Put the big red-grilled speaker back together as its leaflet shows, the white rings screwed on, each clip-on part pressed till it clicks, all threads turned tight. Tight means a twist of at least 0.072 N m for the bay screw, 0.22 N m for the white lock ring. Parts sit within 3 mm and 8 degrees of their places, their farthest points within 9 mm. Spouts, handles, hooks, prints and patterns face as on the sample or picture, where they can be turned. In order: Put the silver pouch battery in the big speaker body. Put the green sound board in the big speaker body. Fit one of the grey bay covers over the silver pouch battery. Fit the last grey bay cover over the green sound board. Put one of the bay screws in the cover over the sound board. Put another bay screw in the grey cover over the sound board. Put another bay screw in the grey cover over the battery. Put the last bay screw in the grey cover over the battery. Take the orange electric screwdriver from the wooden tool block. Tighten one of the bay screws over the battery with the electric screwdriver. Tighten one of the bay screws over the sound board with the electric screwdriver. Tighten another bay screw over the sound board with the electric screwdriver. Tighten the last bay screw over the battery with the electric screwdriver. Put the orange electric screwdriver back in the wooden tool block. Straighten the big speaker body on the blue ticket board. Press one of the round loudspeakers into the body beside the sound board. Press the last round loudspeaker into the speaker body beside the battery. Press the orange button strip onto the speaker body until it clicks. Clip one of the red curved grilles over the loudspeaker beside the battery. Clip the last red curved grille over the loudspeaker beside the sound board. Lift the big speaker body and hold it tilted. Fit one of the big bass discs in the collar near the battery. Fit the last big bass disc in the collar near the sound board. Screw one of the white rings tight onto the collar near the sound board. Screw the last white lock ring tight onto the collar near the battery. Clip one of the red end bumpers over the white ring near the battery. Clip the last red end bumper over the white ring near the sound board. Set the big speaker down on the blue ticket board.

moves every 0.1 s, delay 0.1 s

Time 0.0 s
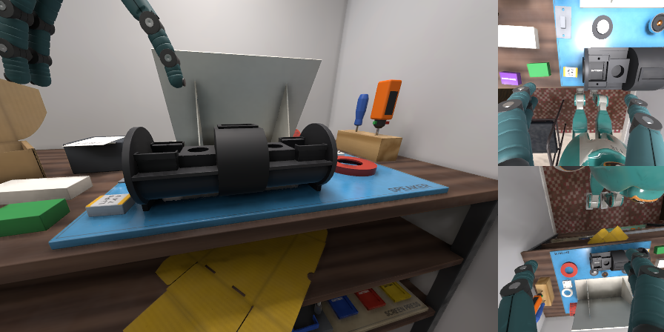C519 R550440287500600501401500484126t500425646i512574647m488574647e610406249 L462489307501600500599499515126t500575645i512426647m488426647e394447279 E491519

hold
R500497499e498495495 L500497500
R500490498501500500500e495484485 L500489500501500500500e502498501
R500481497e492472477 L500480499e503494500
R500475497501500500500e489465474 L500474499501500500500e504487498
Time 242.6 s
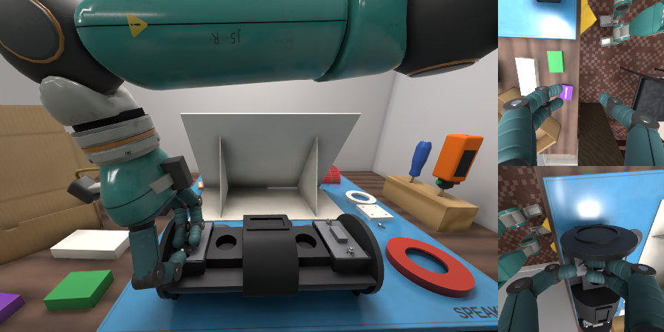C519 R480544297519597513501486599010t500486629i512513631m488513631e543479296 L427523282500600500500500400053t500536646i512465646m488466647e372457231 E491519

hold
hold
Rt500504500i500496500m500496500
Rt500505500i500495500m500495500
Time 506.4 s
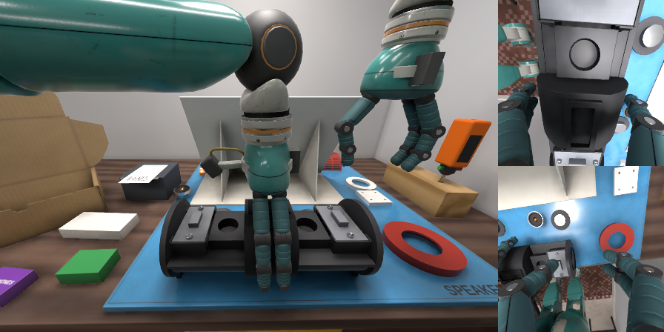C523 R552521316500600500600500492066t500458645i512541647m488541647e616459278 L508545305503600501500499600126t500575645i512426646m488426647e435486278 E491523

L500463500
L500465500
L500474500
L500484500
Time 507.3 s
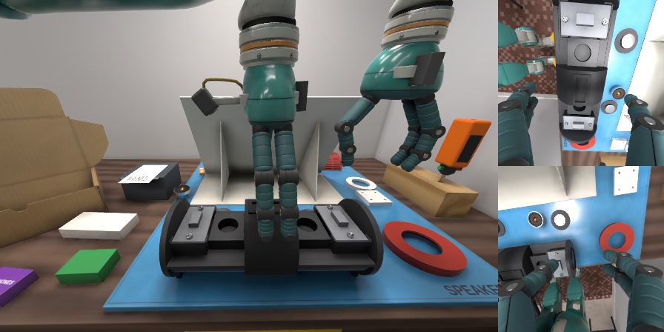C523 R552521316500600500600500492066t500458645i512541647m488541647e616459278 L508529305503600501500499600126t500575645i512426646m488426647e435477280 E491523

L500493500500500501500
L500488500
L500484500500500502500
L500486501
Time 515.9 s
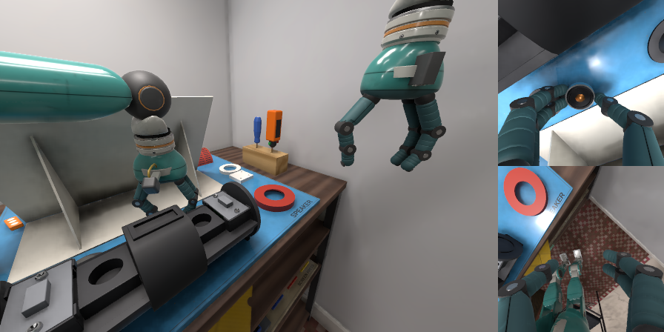C523 R552521316500600500600500492066t500458645i512541647m488541647e616459278 L459558327496600504402497481037t500527645i512473646m488473646e411492269 E491523

hold
hold
L500495500
L501488499500499500500
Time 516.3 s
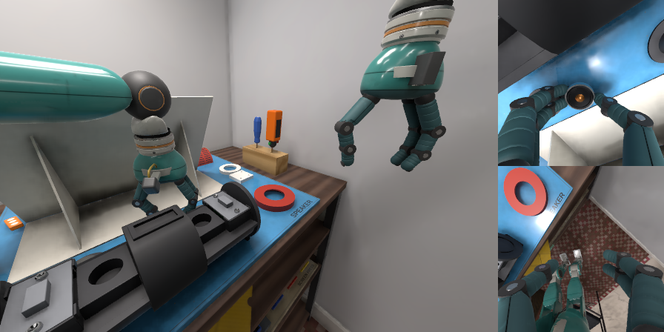C523 R552521316500600500600500492066t500458645i512541647m488541647e616459278 L459557327496600504402497481037t500527645i512473646m488473647e411492269 E491523

L504478499500495500500
L508470500500489499500e502484505
L514468502499478498500e508484508
L520471503499467498500
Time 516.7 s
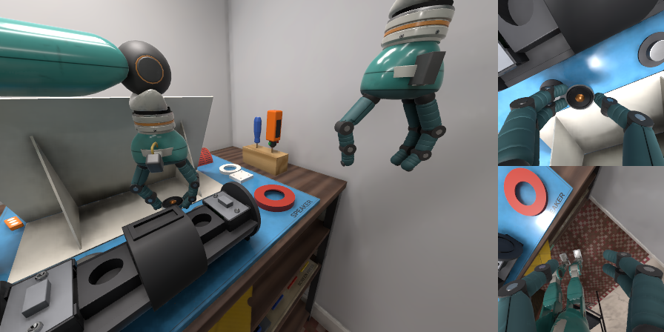C523 R552521316500600500600500492066t500458645i512541647m488541647e616459278 L463546327496600504407498463037t500527645i512473646m488473647e412486271 E491523

L524474503499462498500
L524473504499462499500
L523473504499462499500
L522474503500462499500
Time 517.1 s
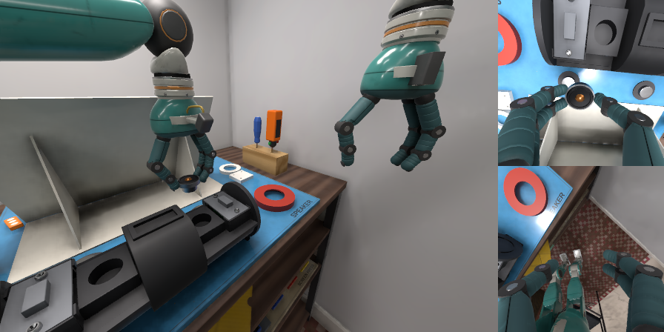C523 R552521316500600500600500492066t500458645i512541647m488541647e616459278 L473534328497600501443499418037t500527645i512473647m488473647e421483276 E491523

L520477499500462499500
L517480494499462499500e511492504
L513484487499462499500e503491502
L509490480499461500500e494490500
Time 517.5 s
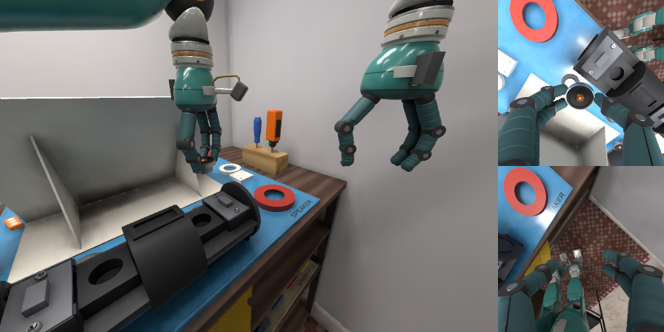C523 R552521316500600500600500492066t500458645i512541647m488541647e616459278 L481525326498600499497499400037t500527645i512473647m488473647e426479277 E491523

L504495472498461500500e486492497
L501499467498462500500e482494495
L499503466498463500500e482500494
L498510469498466500500
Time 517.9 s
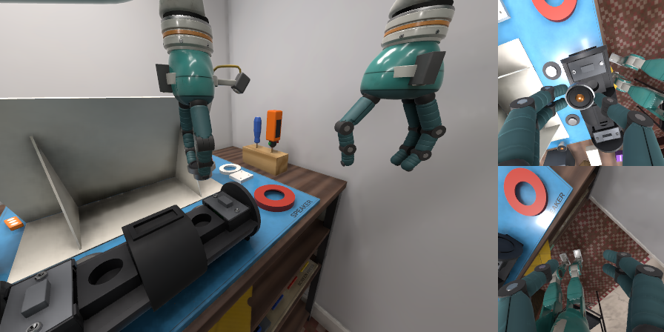C523 R552521316500600500600500492066t500458645i512541647m488541647e616459278 L482524312498600497552498414037t500527645i512473647m488473647e419477276 E491523

L499520479499477501500
L500527490499490501500
L500524496499497500500
L500516499
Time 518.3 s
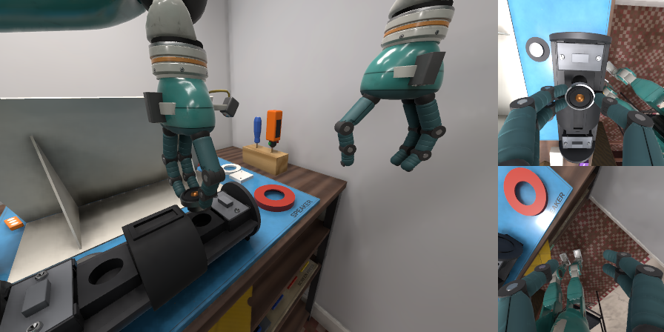C523 R552521316500600500600500492066t500458645i512541647m488541647e616459278 L481534306498600495569498428037t500527645i512473647m488473647e416483274 E491523

L500507500
hold
hold
L500497500
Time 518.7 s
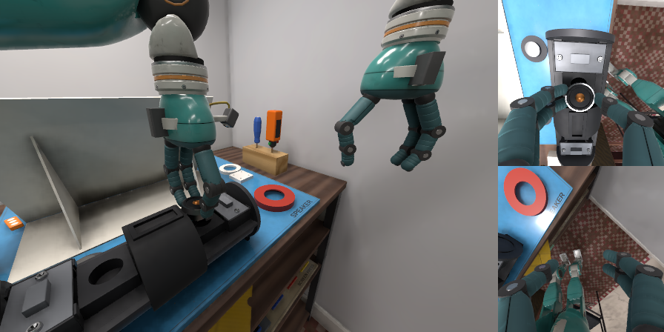C523 R552521316500600500600500492066t500458645i512541647m488541647e616459278 L481535306498600495569498428037t500527645i512473647m488473646e416484274 E491523

L500490500
L500481501
L500475502500502500500t500494499
L500477502500513499500
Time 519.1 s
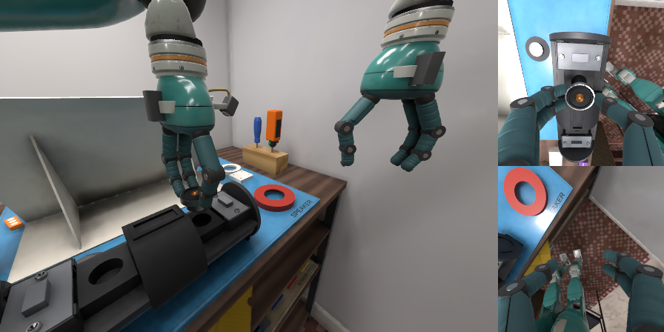C523 R552521316500600500600500492066t500458645i512541647m488541647e616459278 L482528307499600495568498427037t500527645i512473647m488473647e417480274 E491523

L500484501500526499500
L500491501501533499500
L500495501501536499500
L500497500500536499500
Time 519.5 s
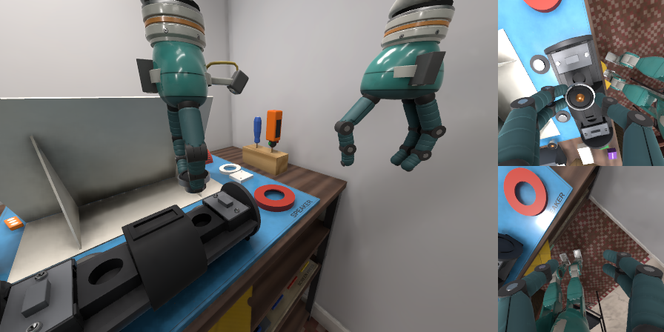C523 R552521316500600500600500492066t500458645i512541647m488541647e616459278 L482523307498600496528497404037t500528645i512473647m488473647e417477275 E491523

L500498500500536499500t500492498i500506498
L500499501500537499500e499495500
L500500501500538499500
L500500500500537499500
